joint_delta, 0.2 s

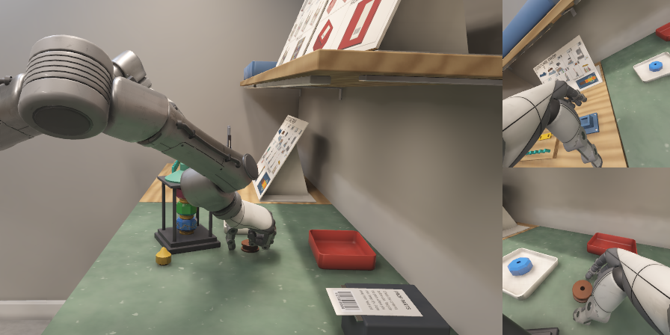R joints 106 70 -121 93 -93 17 -100, 709 -230 19, 14 51 -85, 97 -26 0, 44, tips 12 8 134, 16 88 136, 7 47 78, -11 44 70. L joints 83 75 -49 124 78 -91 68, 603 249 215, 0 0 -100, -100 -1 0, 104, tips 9 10 133, 25 -112 135, 6 -113 135, -11 -113 131. Torso joints 524. Base. Camera 352 -1077 360, 38 91 -18, 93 -38 3

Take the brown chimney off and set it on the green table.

R502537510507559511420495t501507500i500496500m500500502r500500502 L500500500501500500500500 B500500500
